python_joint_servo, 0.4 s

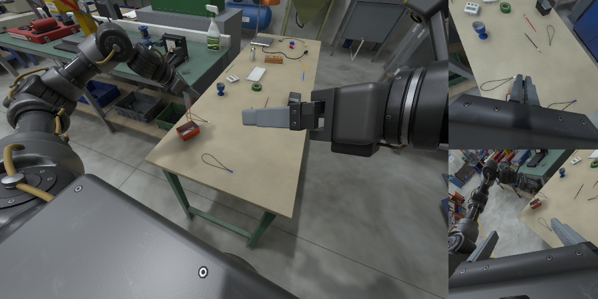R joints 118 21 -63 142 -61 -8 -3, 333 53 400, 28 81 -52, 83 -47 -29, 110. L joints 67 68 -46 106 -71 -3 -90, 583 402 190, 57 -37 -73, -54 -84 0, 6. Torso joints 687. Camera 118 35 558, 56 29 -77, 46 -89 0
right.servo_j([2.068, 0.374, -1.103, 2.478, -1.060, -0.135, -0.059])
right.gripper.move(0.110)
left.servo_j([1.166, 1.189, -0.807, 1.844, -1.232, -0.056, -1.573])
left.gripper.move(0.006)
torso.move(0.687)

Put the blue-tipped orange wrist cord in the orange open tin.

right.servo_j([2.067, 0.374, -1.103, 2.477, -1.060, -0.134, -0.060])
left.servo_j([1.110, 1.171, -0.820, 1.812, -1.165, -0.081, -1.618])
left.gripper.move(0.000)
